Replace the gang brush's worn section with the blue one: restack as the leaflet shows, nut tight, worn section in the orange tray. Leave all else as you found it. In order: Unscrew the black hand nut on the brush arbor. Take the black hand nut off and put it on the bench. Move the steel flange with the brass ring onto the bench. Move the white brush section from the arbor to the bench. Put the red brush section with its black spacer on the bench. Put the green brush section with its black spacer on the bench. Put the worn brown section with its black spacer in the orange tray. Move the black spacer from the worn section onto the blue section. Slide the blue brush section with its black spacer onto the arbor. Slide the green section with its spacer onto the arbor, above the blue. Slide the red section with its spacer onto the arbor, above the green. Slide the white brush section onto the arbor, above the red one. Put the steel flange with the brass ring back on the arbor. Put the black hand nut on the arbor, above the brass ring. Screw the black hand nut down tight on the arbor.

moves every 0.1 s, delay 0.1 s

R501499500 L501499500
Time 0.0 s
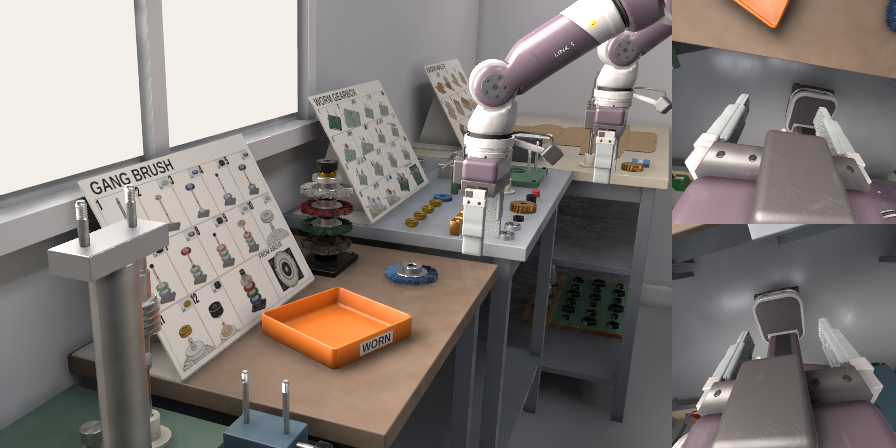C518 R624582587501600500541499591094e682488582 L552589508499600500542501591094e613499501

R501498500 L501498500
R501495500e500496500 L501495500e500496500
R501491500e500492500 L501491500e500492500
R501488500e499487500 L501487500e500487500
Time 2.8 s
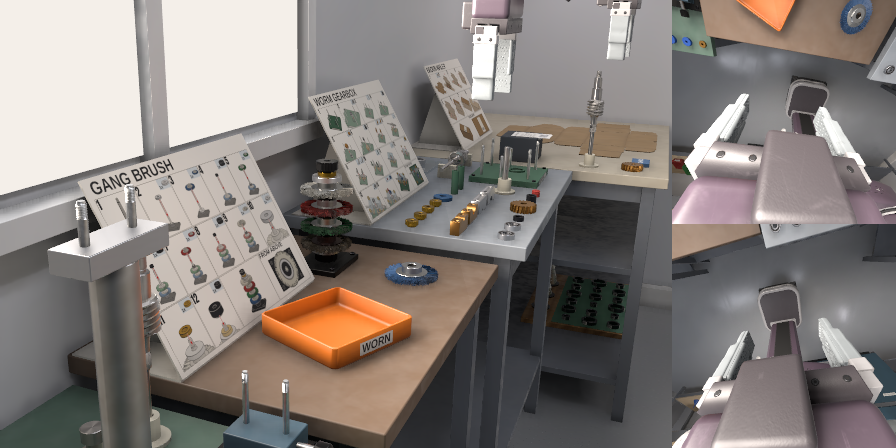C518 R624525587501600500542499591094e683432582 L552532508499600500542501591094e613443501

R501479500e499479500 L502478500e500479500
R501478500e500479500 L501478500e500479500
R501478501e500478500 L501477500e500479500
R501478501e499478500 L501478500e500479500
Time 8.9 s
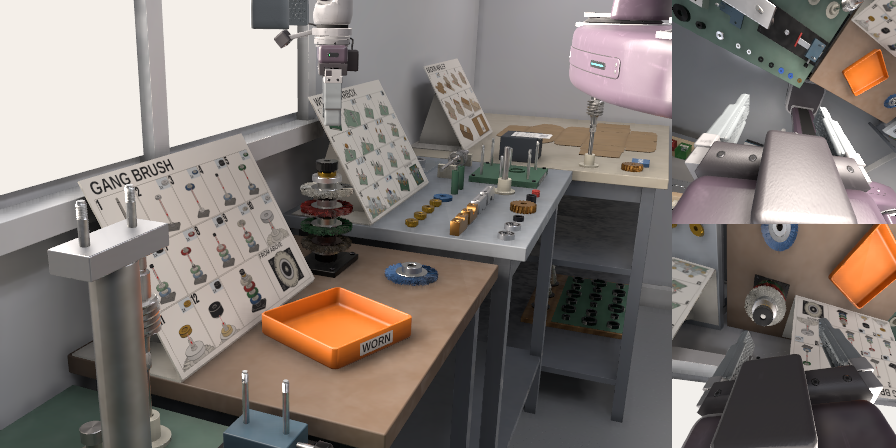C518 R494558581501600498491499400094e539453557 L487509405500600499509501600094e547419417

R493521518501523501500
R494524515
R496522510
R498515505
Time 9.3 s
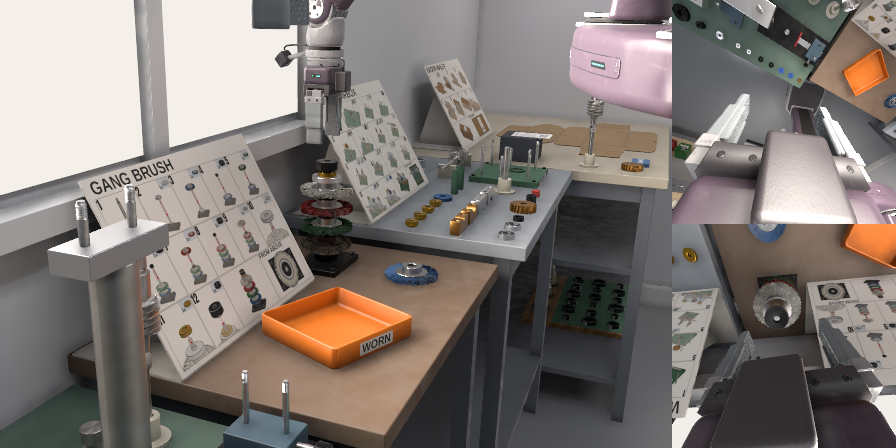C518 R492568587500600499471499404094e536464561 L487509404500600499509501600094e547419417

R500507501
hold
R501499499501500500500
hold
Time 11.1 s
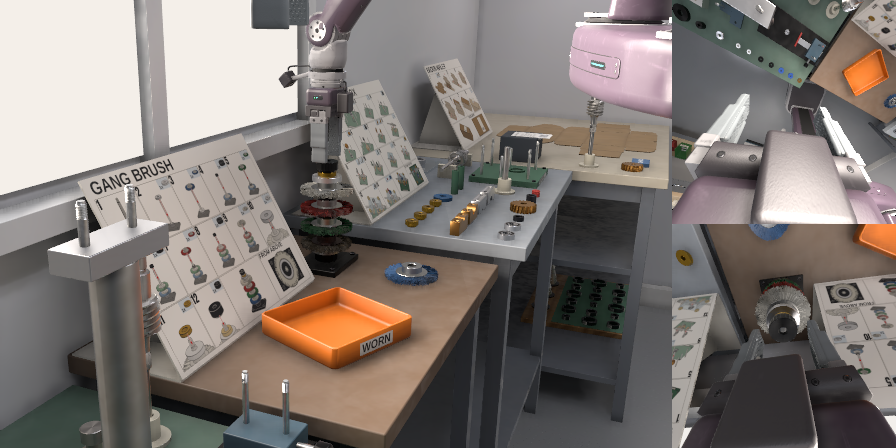C518 R494578589500600499467500406064e536472563 L487509404500600499509501600094e547419417

R501506499
R501501499
hold
R501499500500500501460
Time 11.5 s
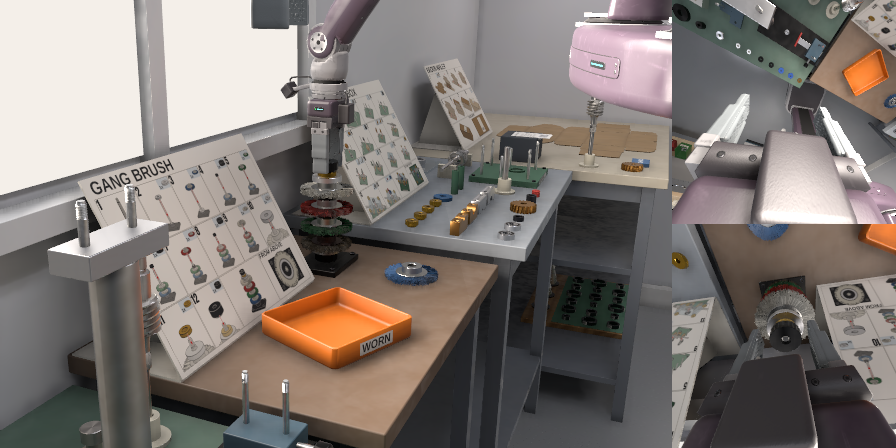C518 R494581589500600500467500406064e536474563 L487509404500600499509501600094e547419417

R501499500500500501460
R501499499500500500460
R502499501500500500460
hold
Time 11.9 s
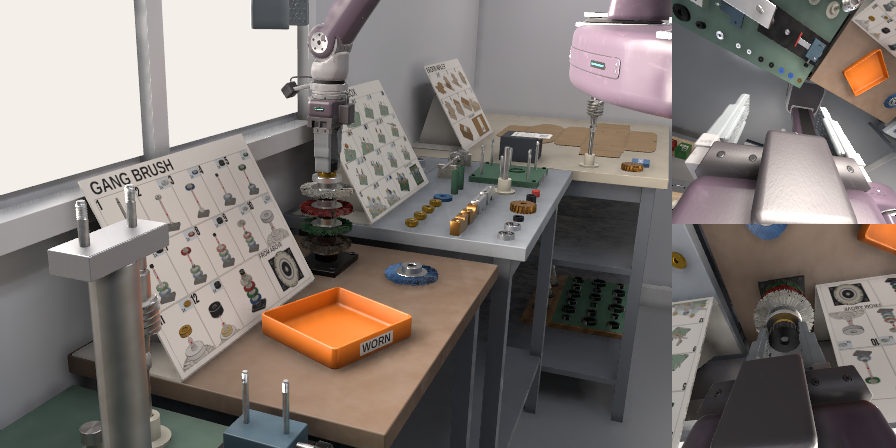C518 R494581589500600499467499406041e536474563 L487509404500600500509501600094e547419417

hold
R502499500501498500500
R502499501501486500500
R502498501501472500500
R502498501501458500500
R502498500501449500500
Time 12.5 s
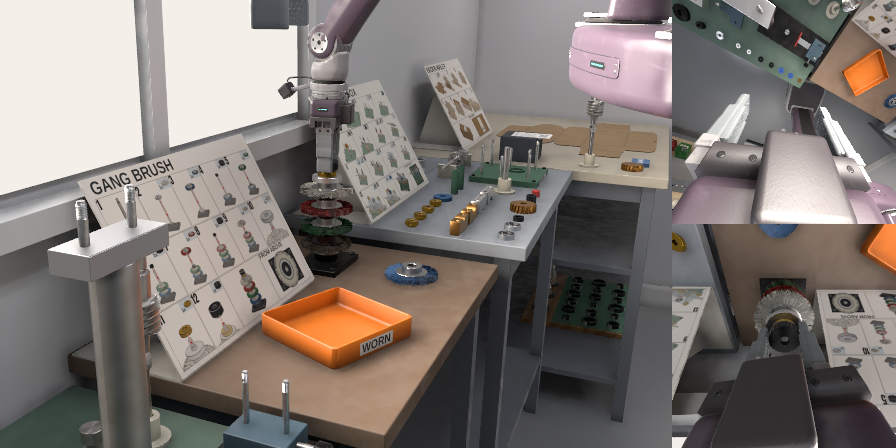C518 R494581589500600499493499400041e536474563 L487509404500600499509501600094e547419417

R502498500501445500500
R502498500501443500500
R502498500501443501500
R502498500501443501500
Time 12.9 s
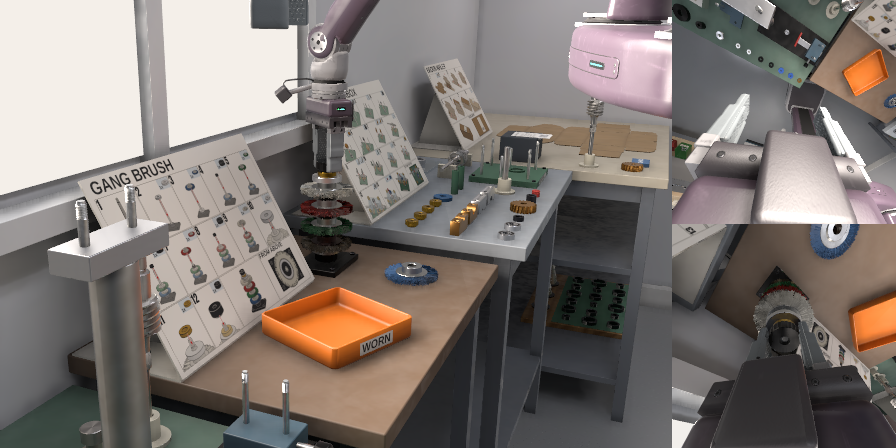C518 R494581589500600499567499425041e536474563 L487509405500600499509501600094e547419417

R502498500502443501500
R502498499502443501500
R502498499501443501500
R503498499501442501500
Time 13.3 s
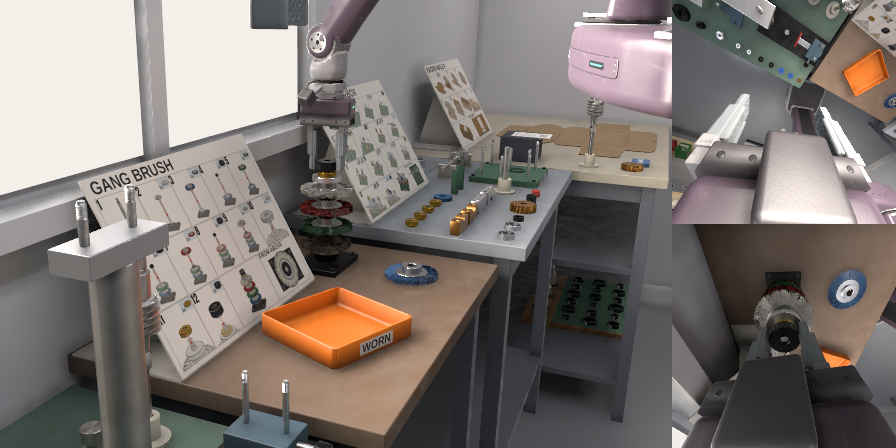C518 R494580590500600499600500498041e536474563 L487509405500600499509501600094e547419417

R503498499501443501500
R503498499500444501500
R503498499500443501500
R503498499500443500500
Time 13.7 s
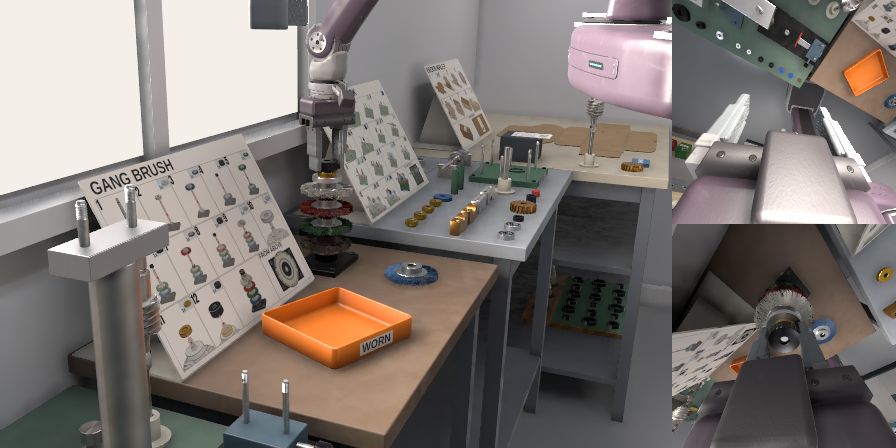C518 R493580589500600500570500571041e536474563 L487509404500600499509501600094e547418417

R504498499500443500500
R504499500500443500500
R504499500501442500500
R504499500501443500500
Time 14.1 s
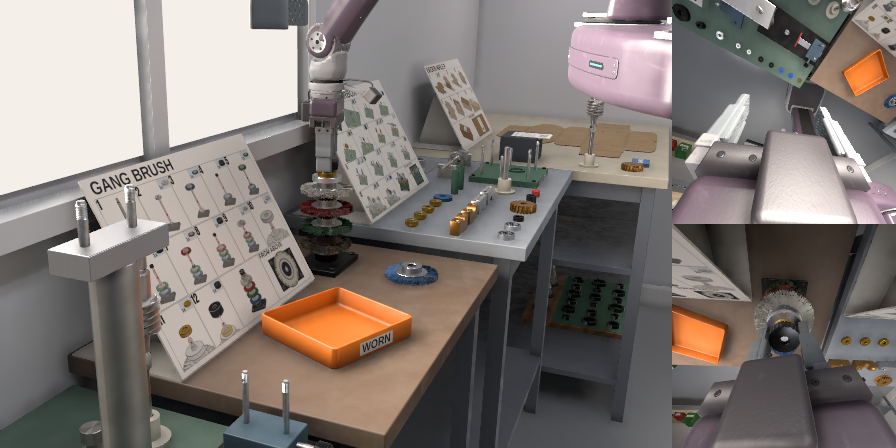C518 R493580589500600500495500600041e536474563 L487509404500600499509501600094e547418417

R504499500501443500500
R504499501501443500500
R504499501501443500500
R504499501501444500500
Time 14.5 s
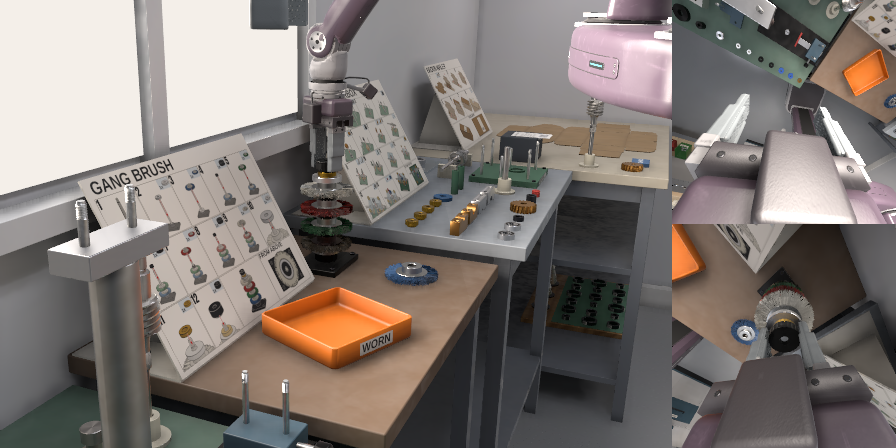C518 R493580589500600499423501564041e536474563 L487509404500600499509501600094e547419417

R503499501501443501500
R503499501501443501500
R503499501501443501500
R503499502501445501500
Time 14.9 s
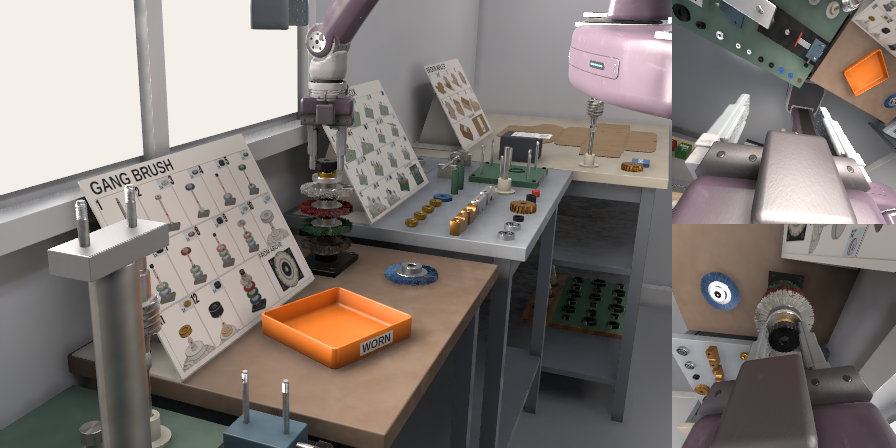C518 R494580589501600499401501488041e536474563 L487509404500600499509501600094e547419417

R503499502501452501500
R502499501501463502500
R502499501501479502500
R502499501500492501500
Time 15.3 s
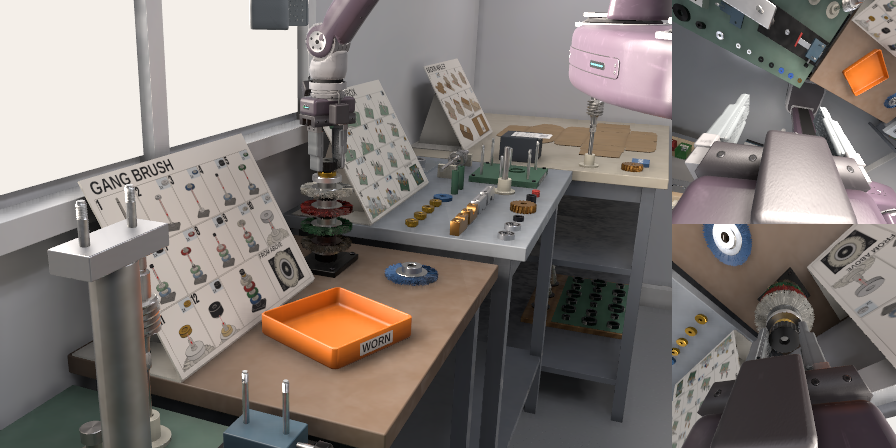C518 R494580589500600500426500432041e536474563 L487509404500600500509501600094e547419417

hold
hold
R502499501500500501514
hold
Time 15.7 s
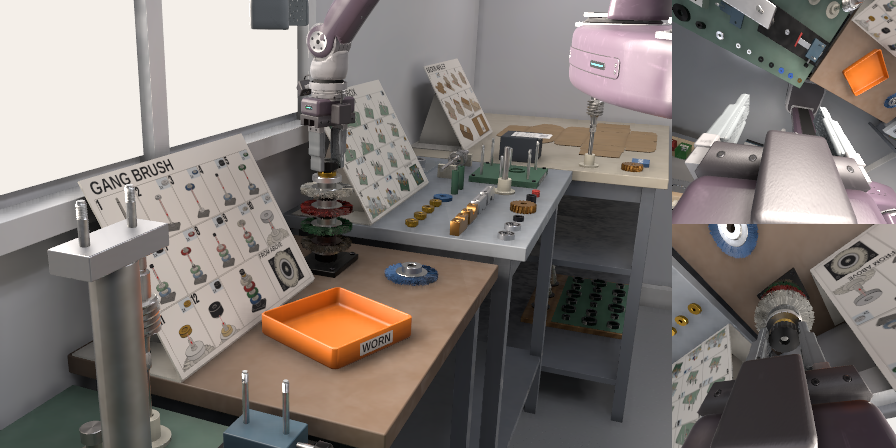C518 R494580589500600500429500430050e536474563 L487509404500600500509501600094e547419417

hold
hold
R500499499500502500500
R500499499500513500500
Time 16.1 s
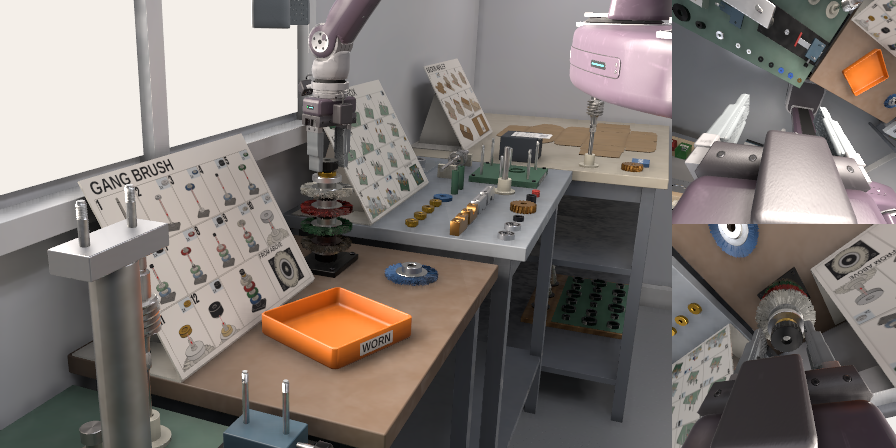C518 R494580589500600500428500431055e536474563 L487509405500600499509501600094e547419417

R501499499500527500500
R502499500500542500500
R501498500500551500500
R501498500499555500500
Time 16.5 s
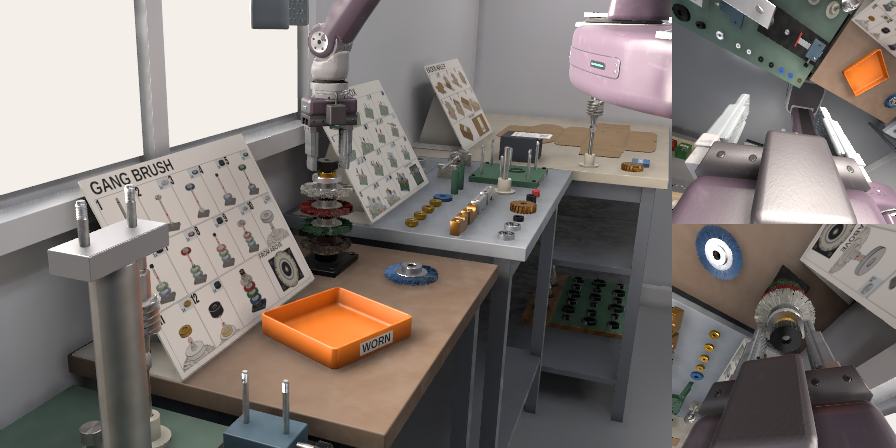C518 R494580589500600500402500479055e536474563 L487509404500600499509501600094e547419417

R501499499499556500500
R501500499500555500500
R501499499500555500500
R501499499500556500500
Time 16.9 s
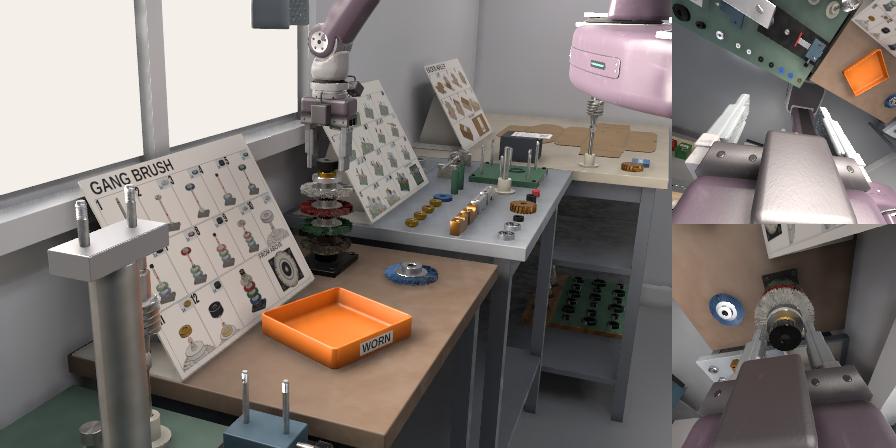C518 R494580589500600500418500557055e536474563 L487509404500600499509501600094e547419417

R501499500499556500500
R501499500499556500500
R501499500500556500500
R501499499500556500500
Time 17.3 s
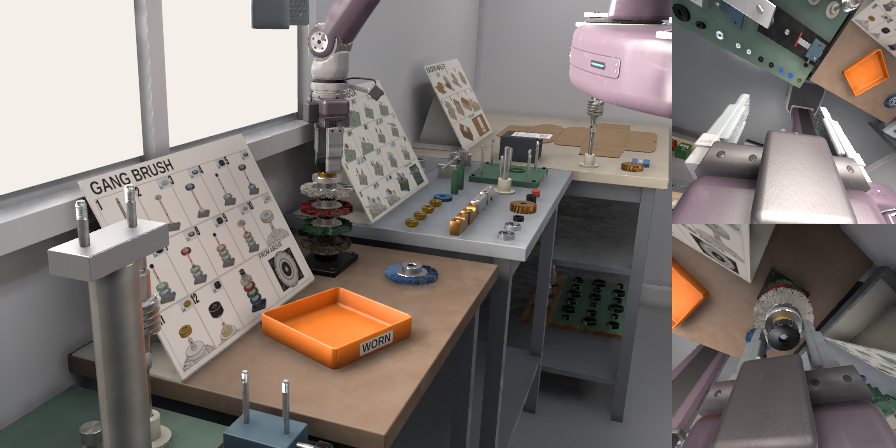C518 R494580590500600500487500599055e536474563 L487509404500600499509501600094e547419417

R501499499499555500500
R501499499499556500500
R501499500500556500500
R501499499500556500500
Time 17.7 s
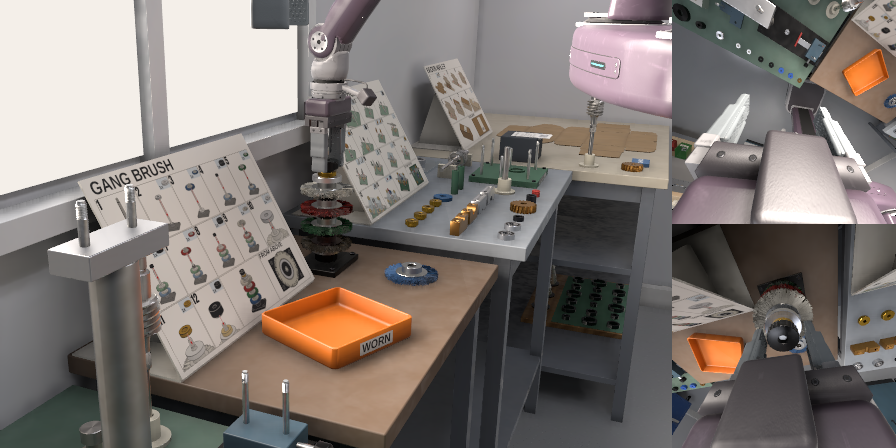C518 R494580589500600500563500578055e536474563 L487509404500600499509501600094e547419417

R501499499499556500500
R501499499499556501500
R501499500500556500500
R501499500500556500500
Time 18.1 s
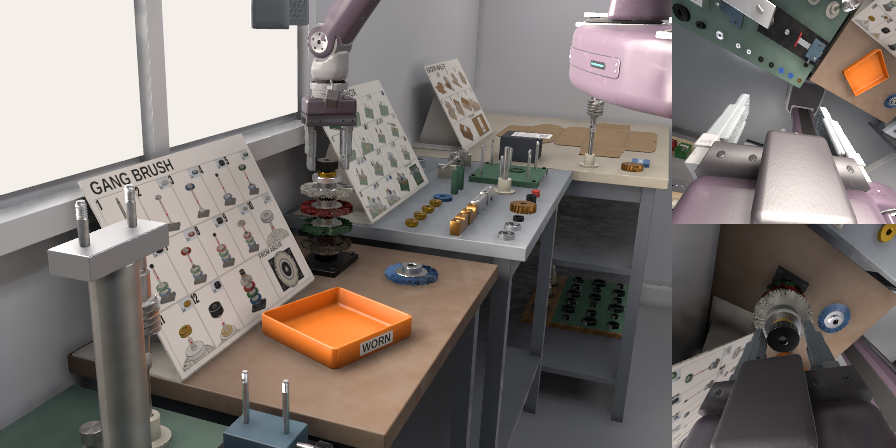C518 R494580589500600500600500506055e536474563 L487509404500600499509501600094e547419417

R501499499500555500500
R501499499500555500500
R501499499500556500500
R501499500500556501500
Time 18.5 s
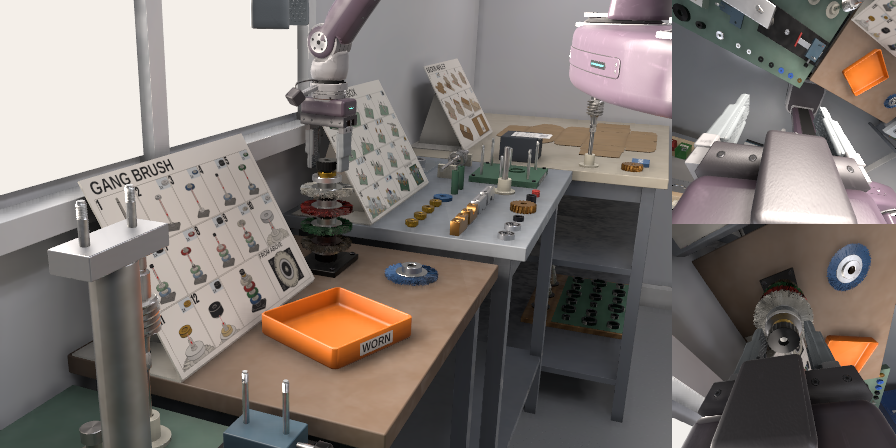C518 R494580589500600500573500431055e536474563 L487509404500600499509501600094e547419417

R501499500500555501500
R501499499499556500500
R501499499499554500500
R501499500500547500500
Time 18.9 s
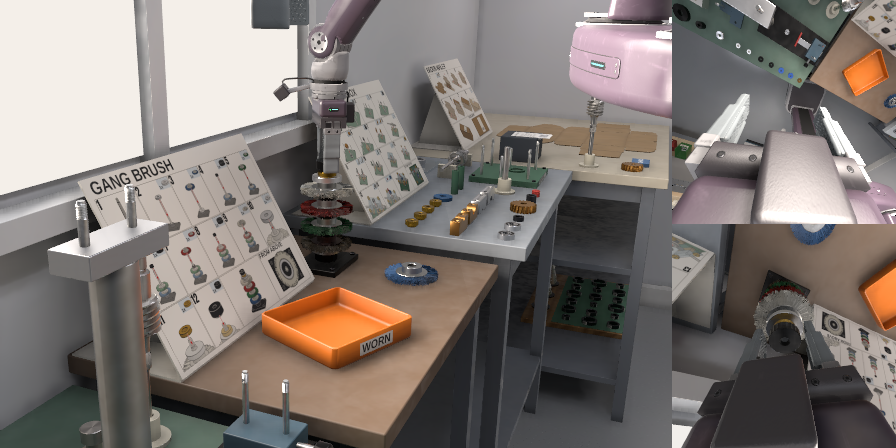C518 R494581589500600499501499400055e536474563 L487509404500600499509501600094e547419417

R501499500500537500500
R501499499500520500500
R501499499500507500500
hold
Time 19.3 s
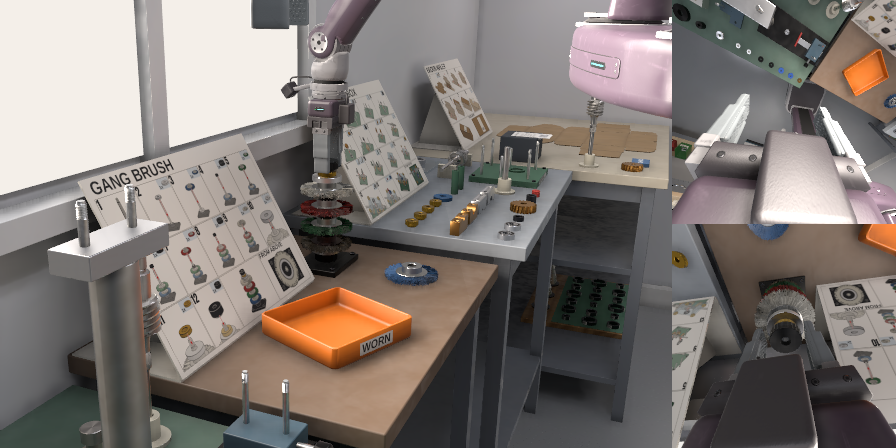C518 R494581589500600500467500406055e536474563 L487509404500600499509501600094e547419417

R501498500500500500460
R501498500500500500460
R501499500501500500460
R501499501501500500490
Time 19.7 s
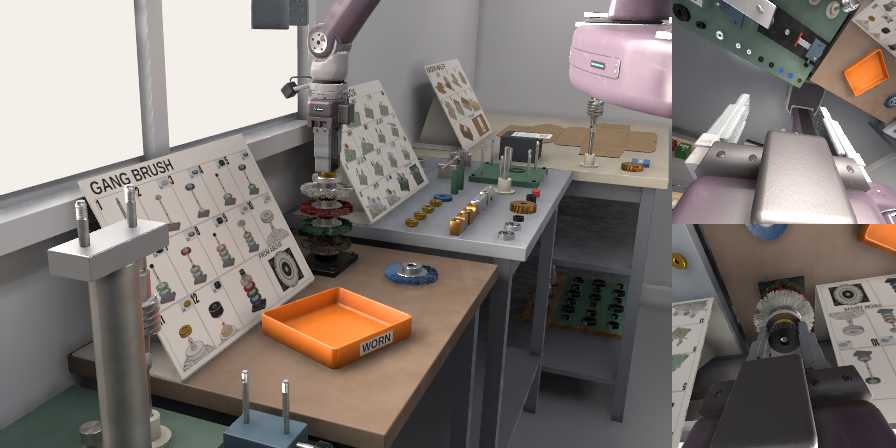C518 R494581589500600499466499406041e536474563 L487509404500600499509501600094e547419417

R501499501501498500490
R501499501501486500490
R501498501501472500500
R501498501501458500500
R501498500501448501500
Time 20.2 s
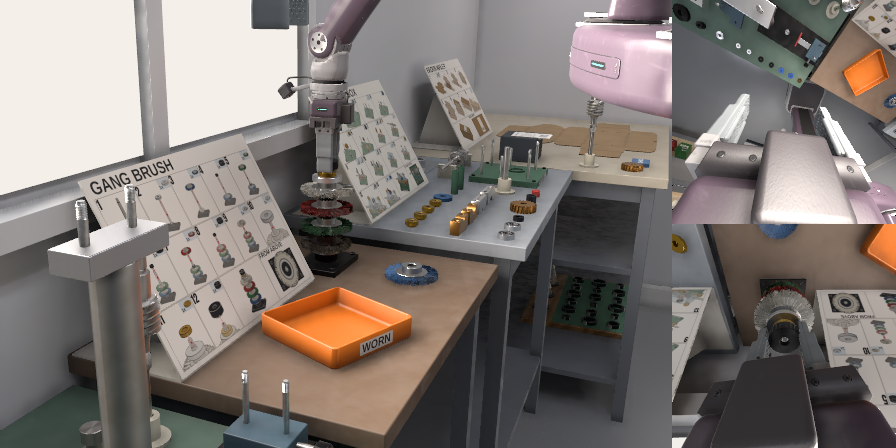C518 R494581589500600499493499400041e536474563 L487509404500600499509501600094e547419417

R501498500501445501500
R501498500501444501500
R502498500501444501500
R502498500501444501500
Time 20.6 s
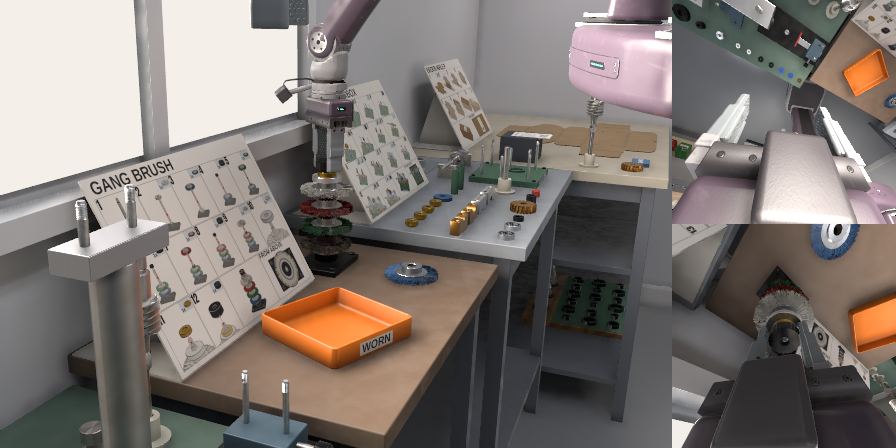C518 R494580589500600499568499426041e536474563 L487509405500600499509501600094e547419417

R502498499501445501500e497497501 Le499501500
R502498499501444501500
R502498499501443501500
R502498499501443501500
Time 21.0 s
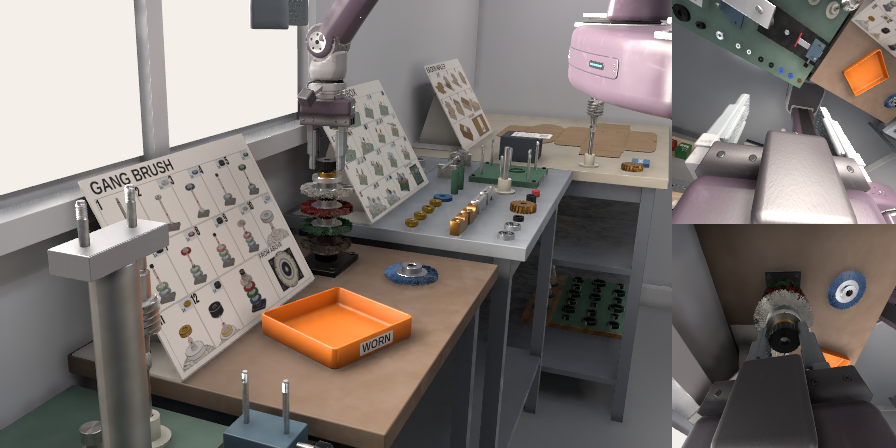C518 R494580590501600499600499499041e535474563 L487509405500600499509501600094e547419417

R503498499501445501500
R503498499500444501500
R503499499500444501500
R503499499500444501500
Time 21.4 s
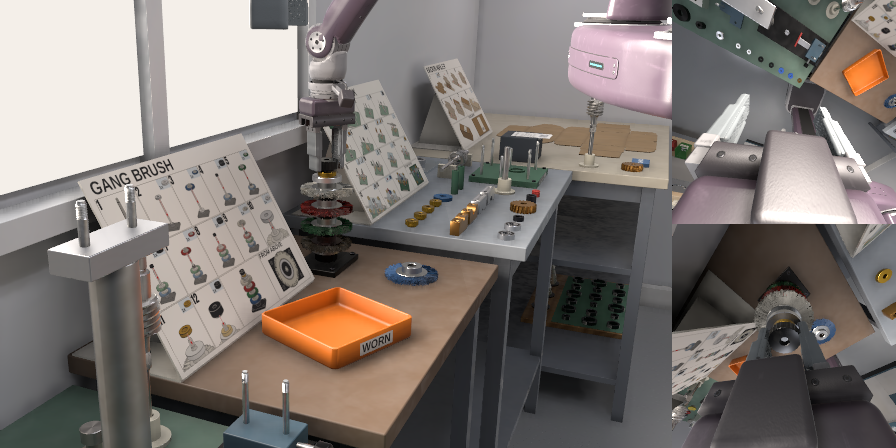C518 R493580589500600500569500572041e535473563 L487509404500600499509501600094e547419417

R504499499500444501500
R504499499500445500500
R504499500500444500500
R504499500500445500500
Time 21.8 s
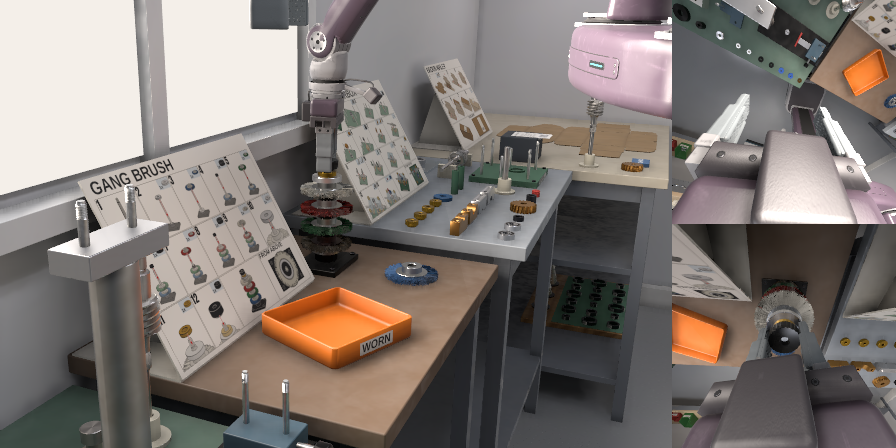C518 R493580589499600500494500600041e535473563 L487509404500600499509501600094e547419417

R504499500501444500500
R504499501501444500500
R504499501501443500500
R504499501501444500500
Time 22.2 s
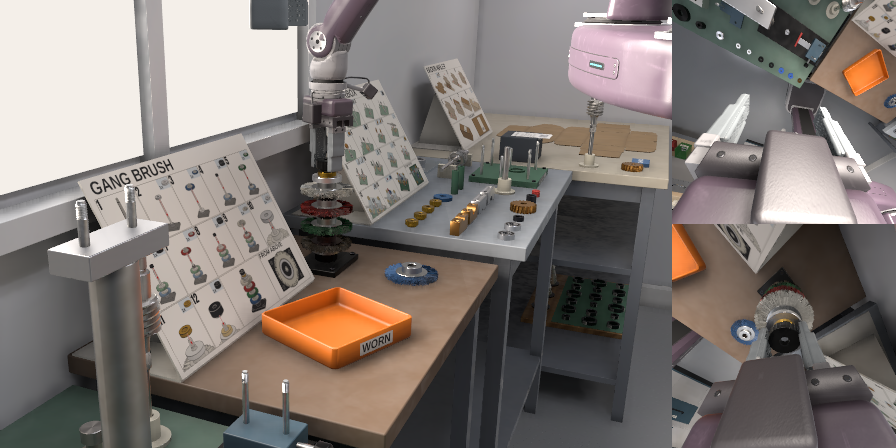C518 R493580589500600499423501564041e536473563 L487509404500600499509501600094e547419417

R504499501502444500500
R503499502502445501500
R503499502501444501500
R503499502501445501500
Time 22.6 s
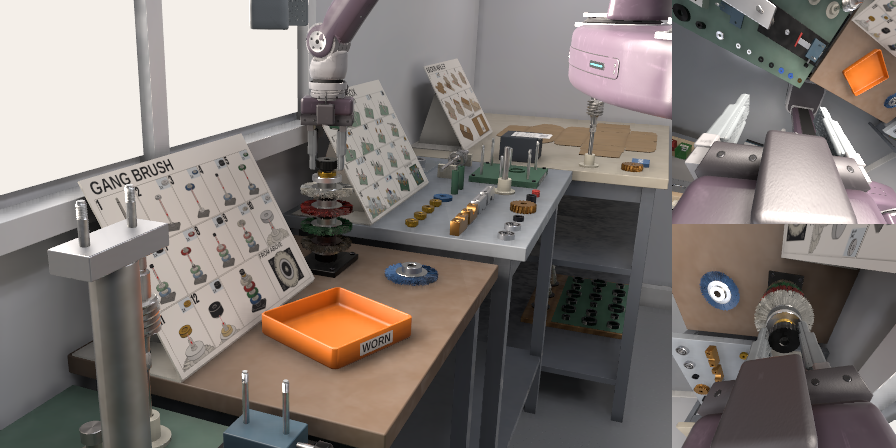C518 R494580589501600499401500487041e535474563 L487509404500600500509501600094e547419417

R503499502501453501500
R502499501501464501500
R502499501501479501500
hold
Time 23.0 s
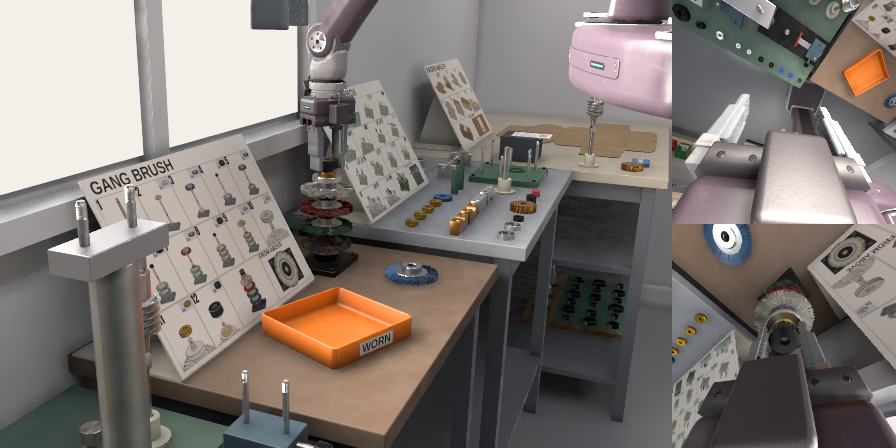C518 R494580589501600500427500432041e536473563 L487509404500600499509501600094e547419417

hold
hold
R502499501500500501514
hold
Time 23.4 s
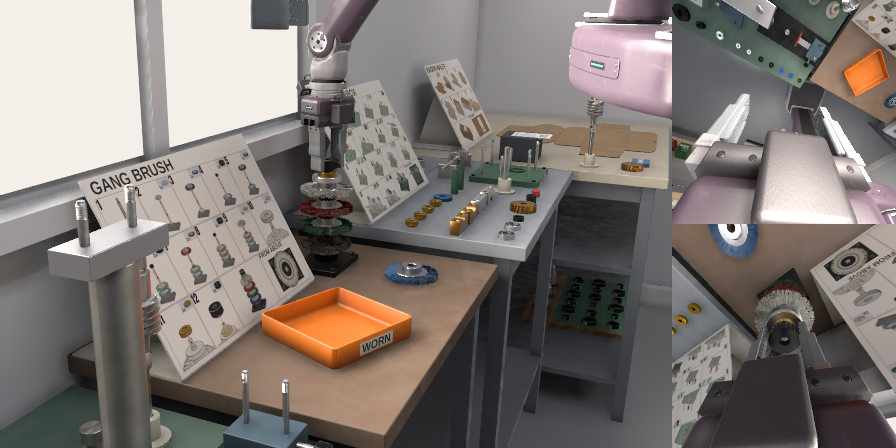C518 R494580589500600500429500429046e536473563 L487509404500600499509501600094e547419417

hold
R501499500500501500500
R501499500500508500500
R501499499500521500500
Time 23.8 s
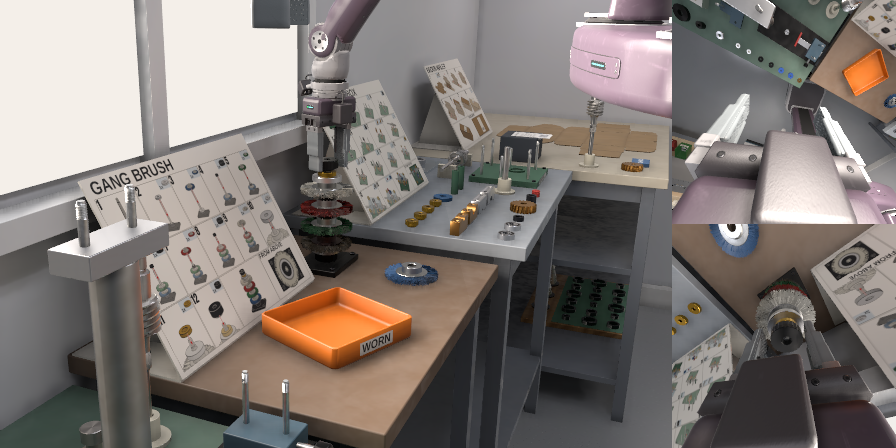C518 R494580590500600500426500432055e536473563 L487509405500600499509501600094e547419417

R501499499500535500500
R501499499500547500500
R501499500500553500500
R501498500500556500500
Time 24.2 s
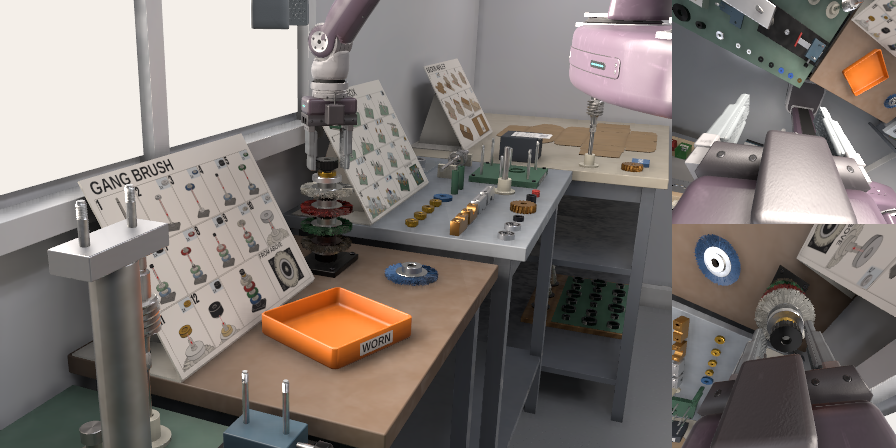C518 R494580589500600500401500489055e536473563 L487509404500600499509501600094e547419417

R501499499499557500500
R501499499499556500500
R501499499500556500500
R501499500500555500500
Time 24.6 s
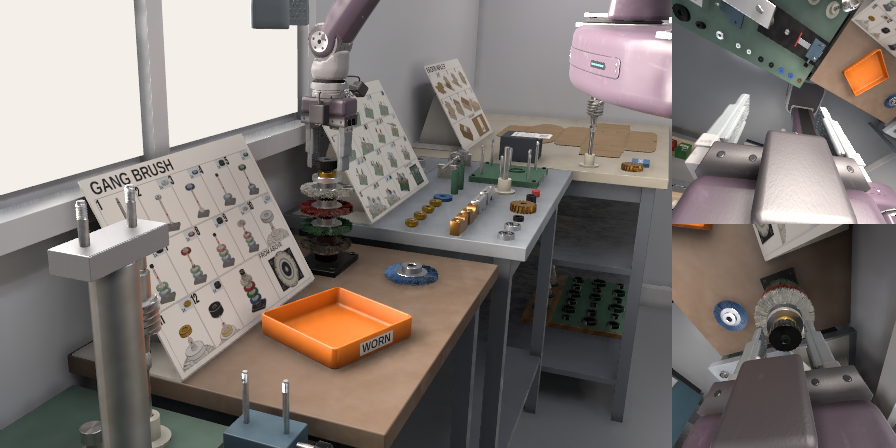C518 R494580589500600500425500566055e536473563 L487509404500600499509501600094e547419417

R501499499499555500500
R501499499499556500500
R501499500500556500500
R501499500500556500500
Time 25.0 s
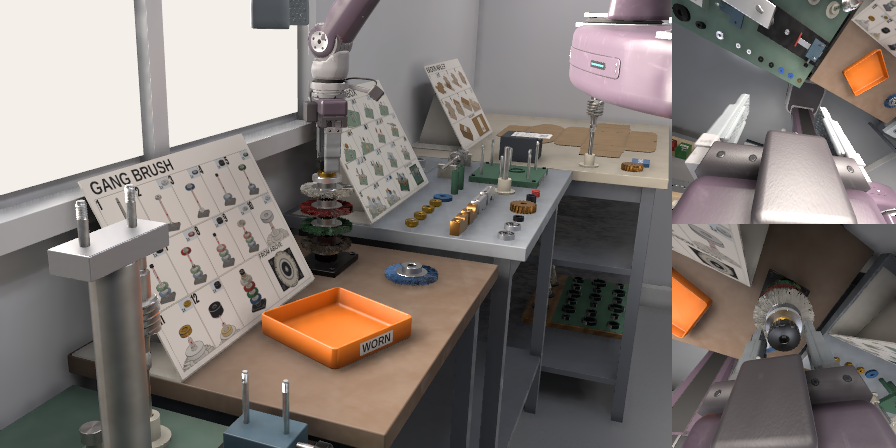C518 R494580589500600500496500600055e536473563 L487509404500600499509501600094e547419417

R501498499499556500500
R501498499499557500500
R501499500500556500500
R501499500500555500500
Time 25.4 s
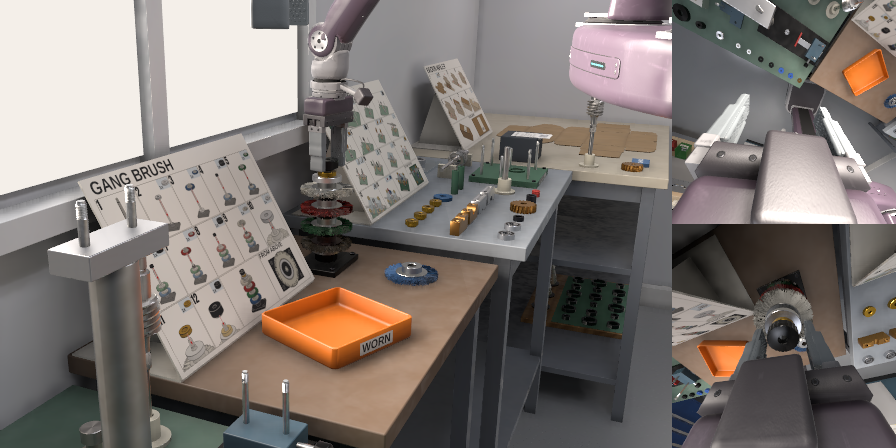C518 R494580590500600500571500570055e536473563 L487509404500600499509501600094e547419417

R501499499499556500500
R501499499499555501500
R501499499500556500500
R501499500500556500500
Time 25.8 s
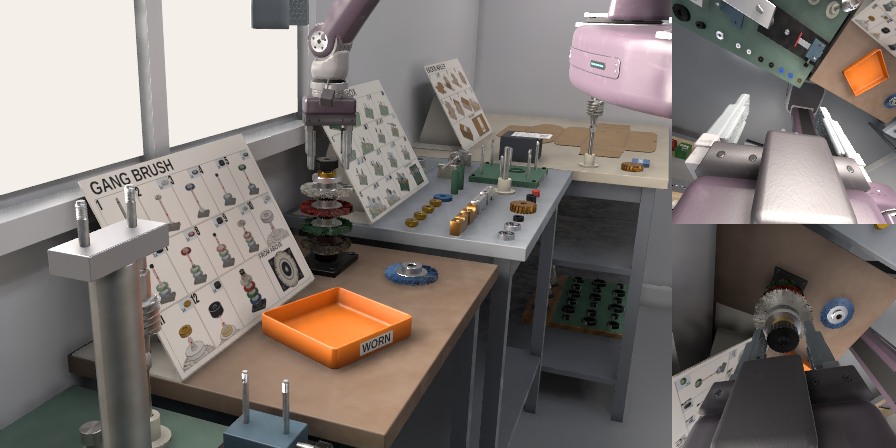C518 R494580589500600500600500496055e536473563 L487509404500600499509501600094e547419417

R501499499500556500500
R501499499500557500500
R501499499500557500500
R501499500500556501500
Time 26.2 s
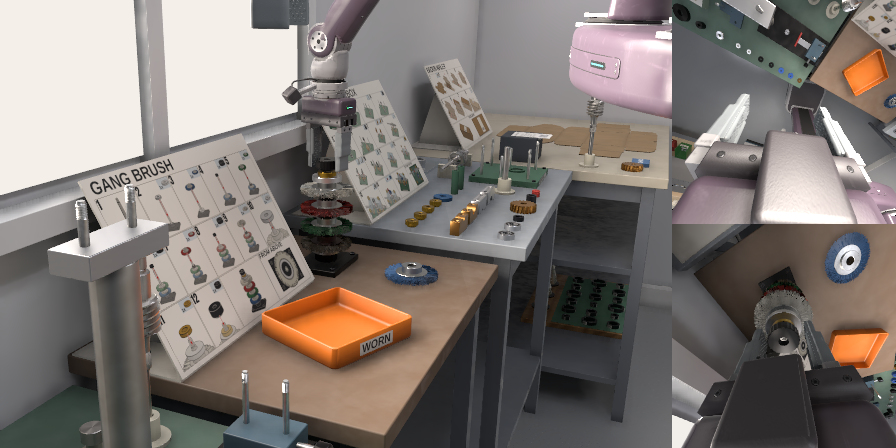C518 R494580589500600500565500424055e536474563 L487509404500600499509501600094e547419417

R501499500500555501500
R501499500499555500500
R501499499499552500500
R501499499500543500500
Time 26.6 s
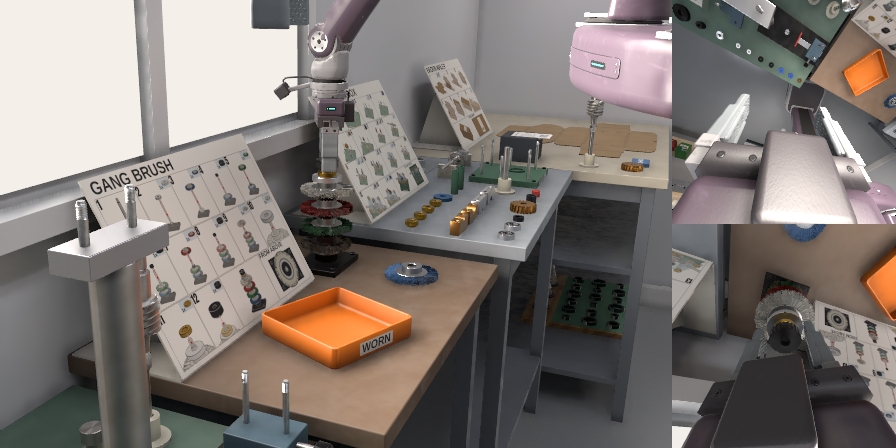C518 R494580589500600499491499400055e536474563 L487509404500600499509501600094e547419417

R501499499500529500500
R501499500500513500500
hold
hold
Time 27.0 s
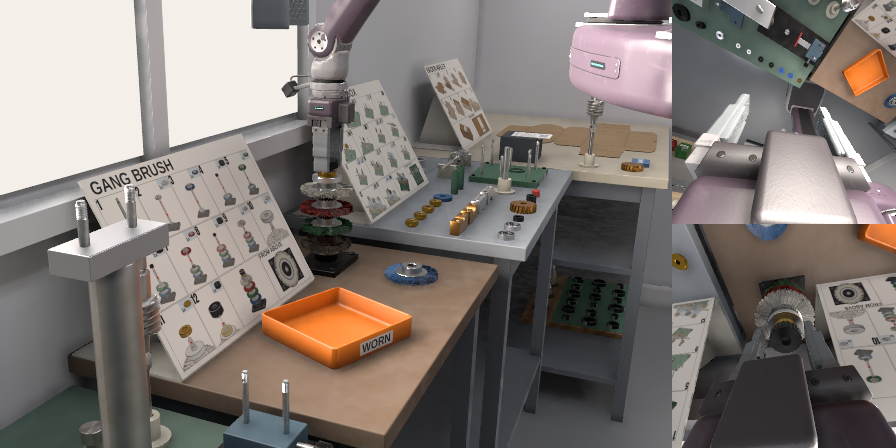C518 R494580590500600500465500406055e536474563 L487509404500600499509501600094e547419417

R501499499500499500460
R501498499500500500460
R501498499500500500460
R501498501501500500490
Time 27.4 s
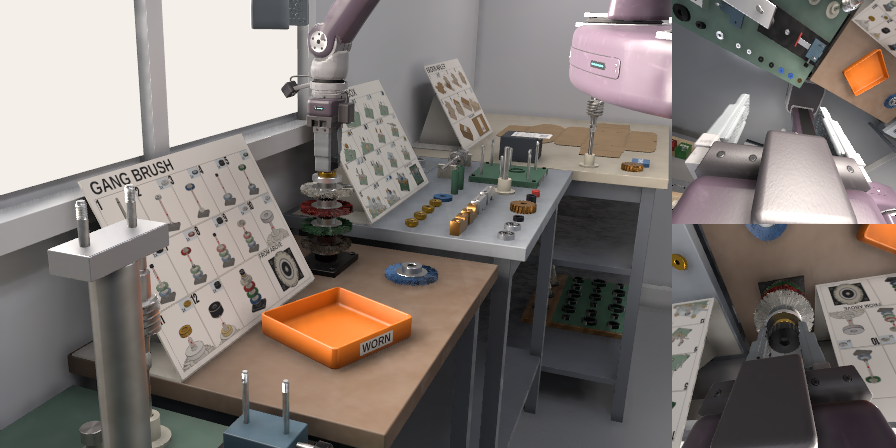C518 R494580589500600499466499406041e536474563 L487509404500600499509501600094e547419417

R501498501501492500490
R501498501501479500490
R501498501501465500500
R501498501501453501500
